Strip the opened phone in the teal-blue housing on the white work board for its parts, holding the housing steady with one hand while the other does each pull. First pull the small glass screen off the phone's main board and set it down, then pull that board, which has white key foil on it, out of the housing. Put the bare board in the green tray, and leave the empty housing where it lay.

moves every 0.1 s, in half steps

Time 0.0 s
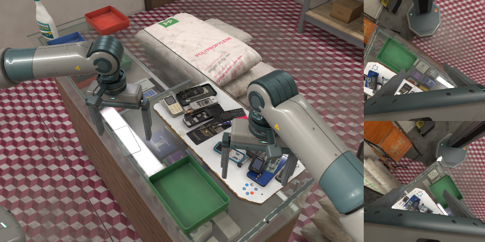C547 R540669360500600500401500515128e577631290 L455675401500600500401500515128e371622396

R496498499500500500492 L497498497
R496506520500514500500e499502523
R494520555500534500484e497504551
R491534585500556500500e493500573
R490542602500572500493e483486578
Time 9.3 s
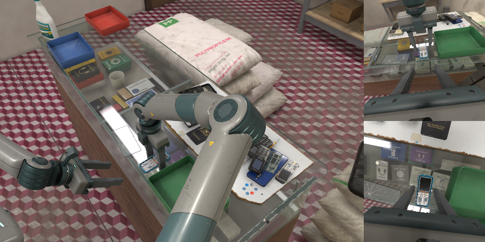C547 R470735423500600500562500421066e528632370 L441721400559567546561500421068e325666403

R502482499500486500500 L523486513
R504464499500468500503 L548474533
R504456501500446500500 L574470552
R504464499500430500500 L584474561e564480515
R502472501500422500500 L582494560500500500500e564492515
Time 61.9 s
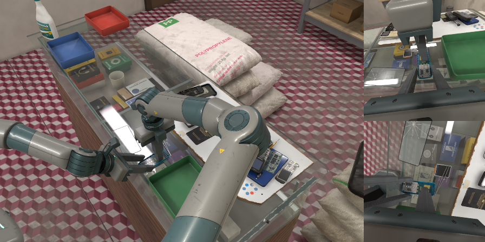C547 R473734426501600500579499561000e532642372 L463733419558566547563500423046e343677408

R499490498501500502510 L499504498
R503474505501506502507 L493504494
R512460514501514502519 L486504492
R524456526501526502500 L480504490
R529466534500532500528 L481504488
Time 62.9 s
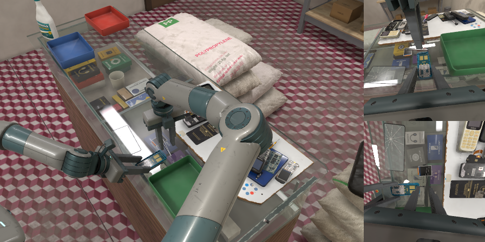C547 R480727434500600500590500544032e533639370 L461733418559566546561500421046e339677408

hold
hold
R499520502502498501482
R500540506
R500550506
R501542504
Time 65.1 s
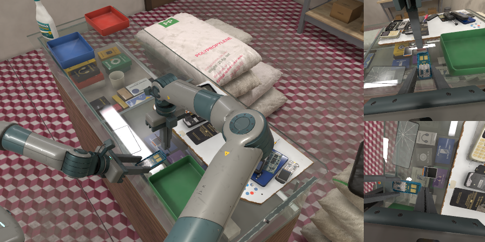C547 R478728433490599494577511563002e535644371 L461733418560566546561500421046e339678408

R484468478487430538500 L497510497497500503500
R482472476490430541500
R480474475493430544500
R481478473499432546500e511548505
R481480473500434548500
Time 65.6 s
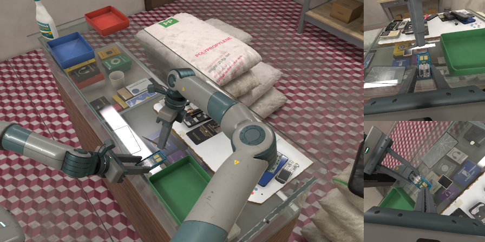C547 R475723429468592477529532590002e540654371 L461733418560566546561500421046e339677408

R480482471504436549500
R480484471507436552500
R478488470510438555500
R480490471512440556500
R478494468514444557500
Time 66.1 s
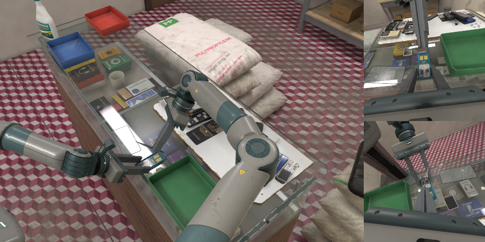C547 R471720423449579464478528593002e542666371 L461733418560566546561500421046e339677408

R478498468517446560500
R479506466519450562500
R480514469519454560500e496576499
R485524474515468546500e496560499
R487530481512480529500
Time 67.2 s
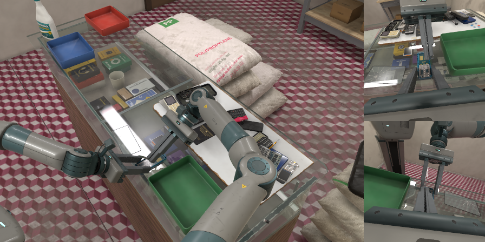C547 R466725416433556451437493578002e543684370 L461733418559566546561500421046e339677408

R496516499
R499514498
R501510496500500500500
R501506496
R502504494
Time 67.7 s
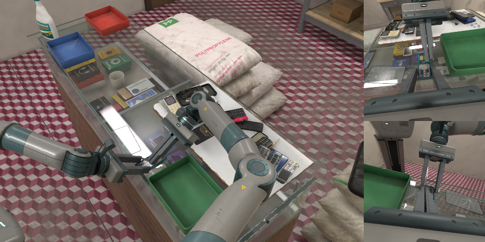C547 R466728416433556452438493578002e543686369 L461733418559566546561500421046e339677408

R502504492
R504506493
hold
hold
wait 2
R501504496
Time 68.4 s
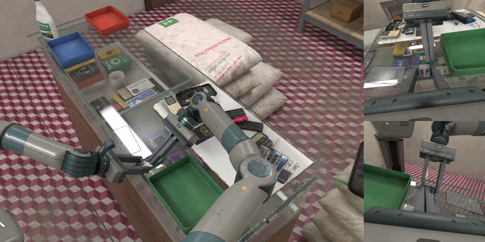C547 R466728415432556452438492578002e544686369 L461733418559566546561500421046e339677408

R502502494
R500502494
R498500493
hold
hold
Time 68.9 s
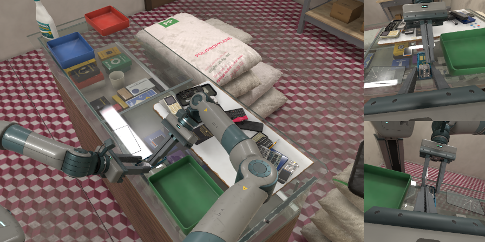C547 R466728415433556452438493578002e544686369 L461733418560566546561500421046e339677408

hold
R499502498
R498504499
R501504498505496504500
R503502497512492508500
R504504495519490514500
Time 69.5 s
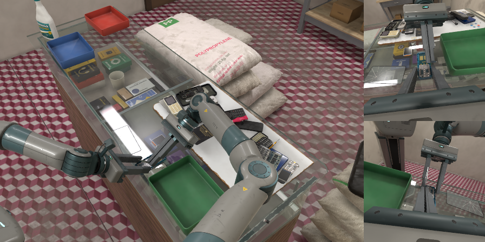C547 R466729415432556452436488576002e544687369 L461733418559566546561500421046e339677408

R506504493524486518500
R506506493526484518500
R506506493526484516500
R506506493525484514500
R506506495521484513500
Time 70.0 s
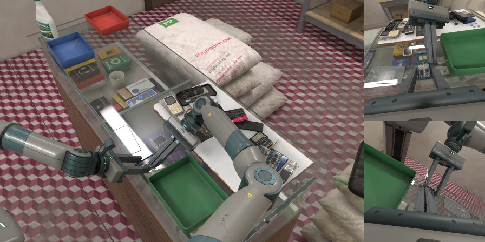C547 R467729414430555455432468566002e547690366 L461733418559566546561500421046e339677408

R504506495514488508500
R503504497
hold
hold
R503504497508496502500
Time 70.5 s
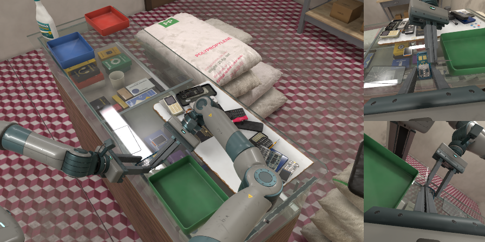C547 R468729414430555455430461560002e547691365 L461733418559566546561500421046e339677408

R503506497515492507500
R506506495518488510500
R506506495518486510500
R506508495518486510500
R506508495518488510500
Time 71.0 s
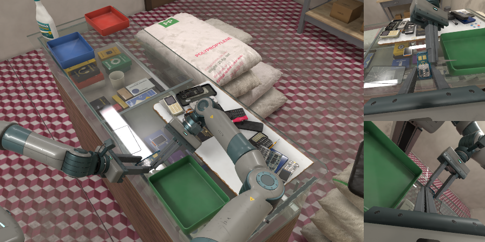C547 R468730413429555456429448548002e548693364 L461733418559566546561500421046e339677408

R503508497515492507500
hold
hold
R500506500501498498500
hold
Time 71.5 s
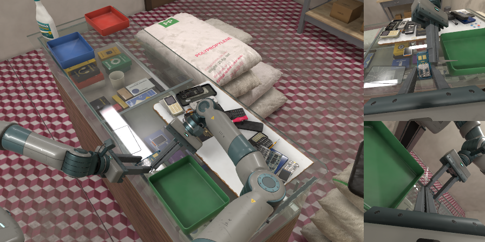C547 R469730413429555456430444544002e549694363 L461733418559566546561500421046e339677408

hold
hold
R499500496
R498492491
R498484487e507488496
R498476485499504498500e512484493
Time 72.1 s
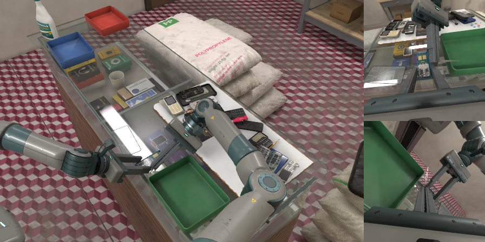C547 R469729412430556456429445543002e549693363 L461733418559566546561500421046e339677408

R501474498488522490500e521474485
R502476513479542479500e527470479
R505482525470558474500e530466478
R505488531468566474500
R505492531468568476500
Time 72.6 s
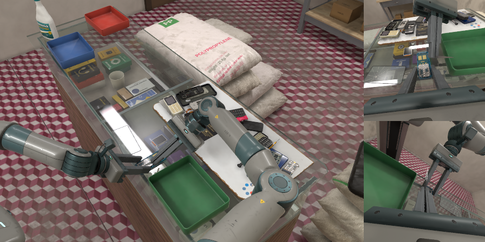C547 R469725415426560469440462570002e555687359 L461733418559566546561500421046e339677408

R506494529467570478500
R504498528466570481500
R504498528467570486500
R506498529466572490500
R506498527465572491500
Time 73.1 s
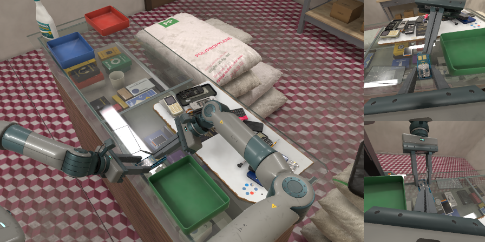C547 R471725421425565490476487596002e562681352 L461733418559566546561500421046e339677408

R506498527466572494500e523468473
R506500527467572498500
R506500527468574503500
R508500528467574505500
R508502530468574509500
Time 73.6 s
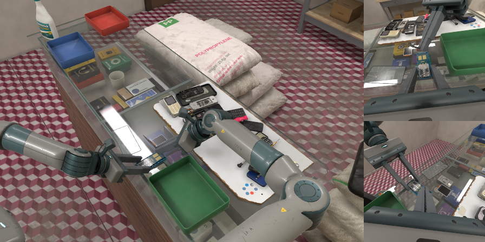C547 R473725427428567516534515593002e567675345 L461733418559566546561500421046e339677408

R507502531469572512500
R510508530470572516500e508472486
R508512528474568517500e505472491
R507516519481548513500e501478496
R502518509489526507500e500496500
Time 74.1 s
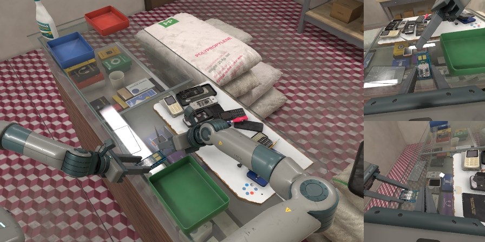C547 R474727433433566535569536563002e570669342 L461733418559566546561500421046e339677408

R499516502e499504502
R498512499
R498510499
hold
R498502499
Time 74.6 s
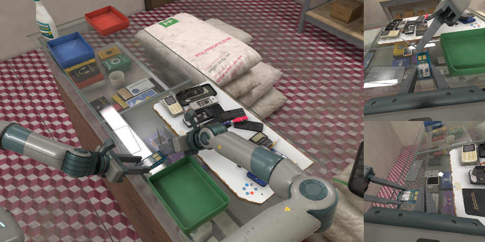C547 R475730434435566538572539557002e569670342 L461733418559566546561500421046e339677408

R499500498
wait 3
R498502499
R499504498
hold
hold
R497504497498500501500
R493502494496500505500
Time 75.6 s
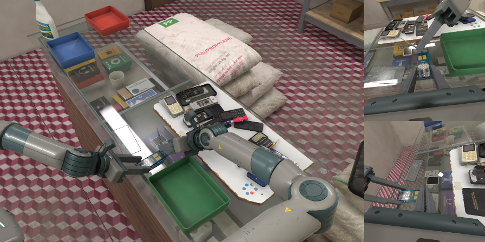C547 R475730434434565538572539557002e570670342 L461733418559566546561500421046e339677408

R492500493
R490500493497500503500
R492500493
hold
R497496497
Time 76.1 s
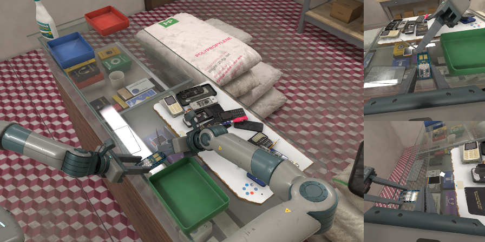C547 R474730433433564537571542556002e570671342 L461733418559566546561500421046e339677408

R496494499
R496490499
R496488501
R494486498
R494486498
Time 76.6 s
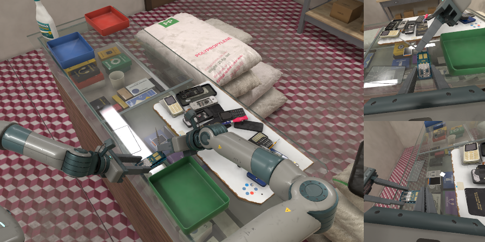C547 R473729433433564537571542556002e570670342 L461733418559566546561500421046e339677408

R492486498
R492488498
hold
hold
hold
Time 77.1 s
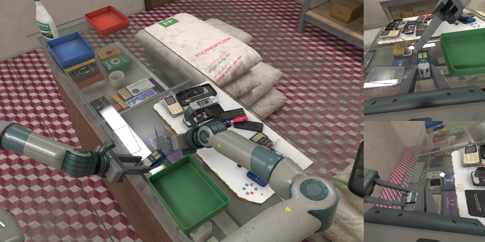C547 R473727433433564537571542556002e569669342 L461733418559566546561500421046e339677408

R489500503500492500500
R483498509500486500500
R477500514498480499500
R474498515500478500500
R473498515500478500500
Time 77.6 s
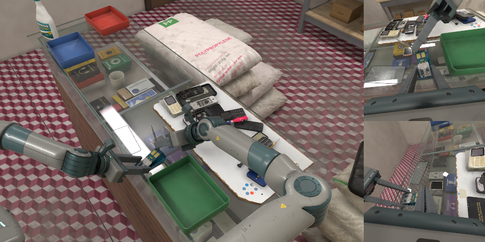C547 R470727435430565530565542563002e567672346 L461733418559566546561500421046e339677408

R473500515500480500500
R480502511500486500500
R489506507
R498506506
R505506506
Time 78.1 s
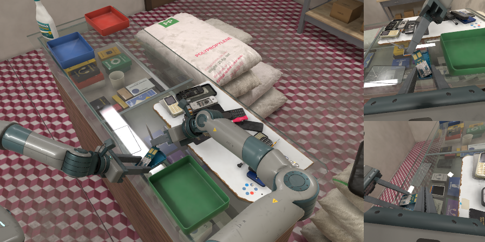C547 R467728438427565523559542569002e563675351 L461733418559566546561500421046e339677408

R511502512
R515498513
R516486515
R515478513
R510478509
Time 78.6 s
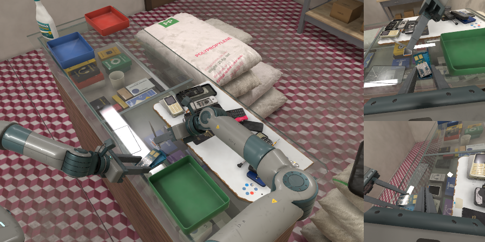C547 R470727441427564523559542569002e562675352 L461733418559566546561500421046e339677408

hold
hold
hold
hold
R510470503492506498500
R520446508483516495500
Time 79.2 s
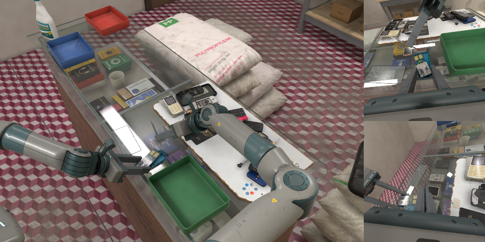C547 R471725442427565523560543568002e562674352 L461733418559566546561500421046e339677408

R533438516466530488500e480420519
R540452518453544484500
R546468520446554479500
R548480521444560479500
R549490519446564477500
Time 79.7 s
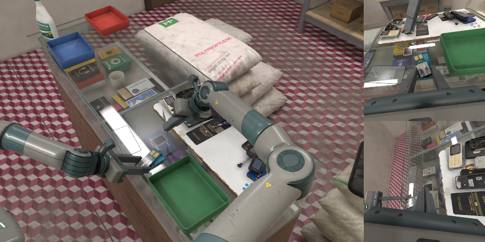C547 R480715446442579520580551530002e557657356 L461733418559566546561500421046e339677408

R549496519451566477500
R547500518453568475500
R547502518458570475500
R547504516462572474500e435442537
R549506517467574471500
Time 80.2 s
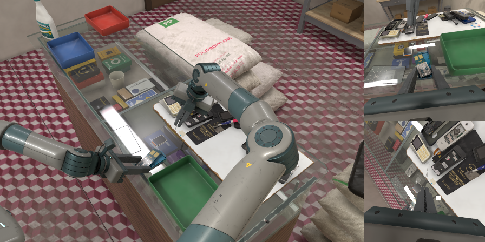C547 R489715449463592514589539476002e546644362 L461733418559566546561500421046e339677408

R549510517469576470500
R549514517474576469500
R551520518478576470500e435492543
R552526520482576470500e441512543
R554538521486570471500e451536544
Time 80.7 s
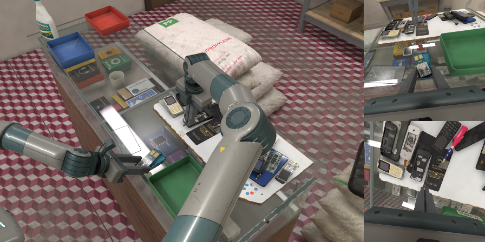C547 R501719454492600506562509422002e533638370 L461733418559566546561500421046e340677408

R556550521491558474500e461546540
R547556518495538482500e474550532
R535554515
R522546509
R513536504
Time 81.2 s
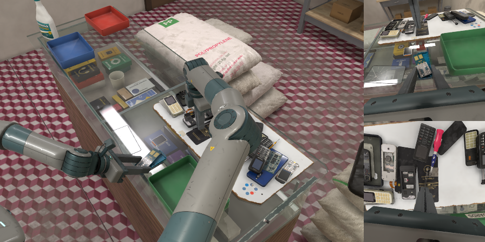C547 R511730458505600501539499408002e528646376 L461733418559566546561500421046e340677408

R506520502
hold
hold
R499500498500500500516
hold
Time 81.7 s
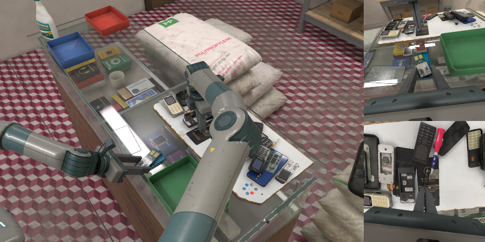C547 R512733458506600502539499408016e528648376 L461733418559566546561500421046e339677408

hold
hold
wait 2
R483468487500498500500
R466438475500492500507
R436422458499482502500
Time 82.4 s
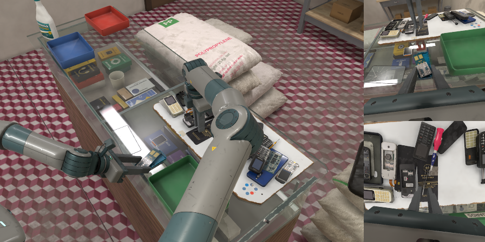C547 R508727456505600502541500409025e529645375 L461733418559566546561500421046e339677408

R414432440497472503515
R394452428497462503500
R387468424497456503509
R384484421496452505500
R384498421494454505503e485482500
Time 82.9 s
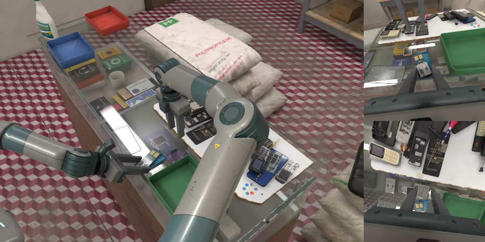C547 R486719441503600502566500425047e530634370 L461733418559566546561500421046e339677408

R389514425494460505500e479488506
R399526432497468503500
R424538448497480503500
R448542463
R475534480
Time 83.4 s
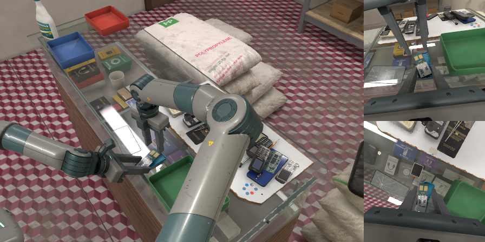C547 R469726429501600500578499438047e526633372 L461733418559566546561500421046e340677408

hold
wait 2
R498498499
hold
R498508501503498503500
R497528503508492509500
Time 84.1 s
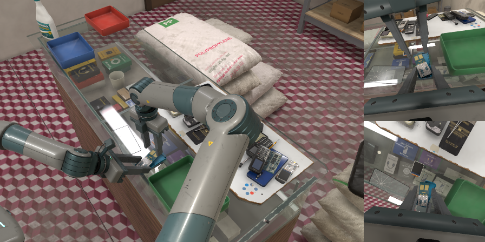C547 R468727429500600500578500438047e526634372 L461733418559566546561500421046e339677408

R497540503509490511500
R499540502
R498528499
R498516499
hold
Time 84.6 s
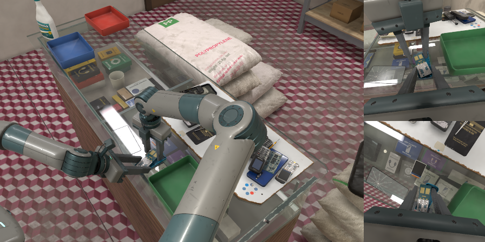C547 R468734430495600504581506442047e530639372 L461733418559566546561500421046e339677408

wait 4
R500500500
hold
hold
R502500499500500500494
hold
R502500499502500501494
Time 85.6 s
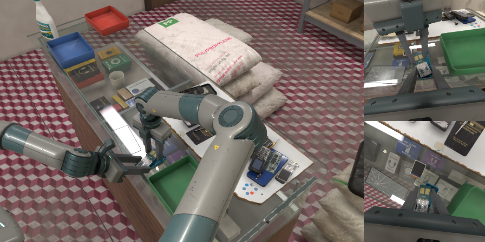C547 R468735430495600504581506441036e530639372 L461733418559566546561500421046e339677408

hold
R501500498500500500494
hold
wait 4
R500496500
R500492500
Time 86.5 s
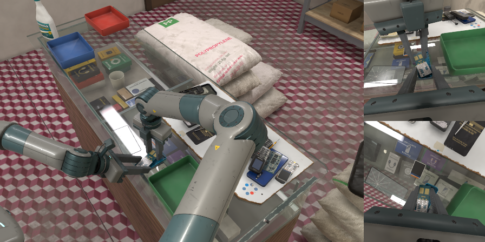C547 R468735430495600504581506441036e530639372 L461733418559566546561500421046e339677408

R502488499500504500500
R503486497502506501500
R505486497502508501500
R508486500500508500500
R515488507500508500500
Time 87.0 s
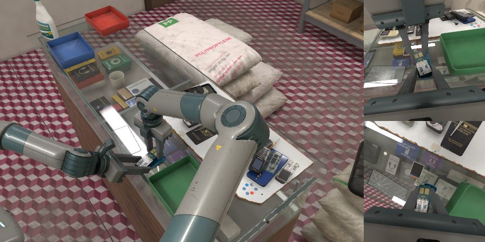C547 R469732430495600504578507438036e531637371 L461733418559566546561500421046e339677408

R524488516
R537482528500506500500
R545470537
R544442528500504500500
R537416509
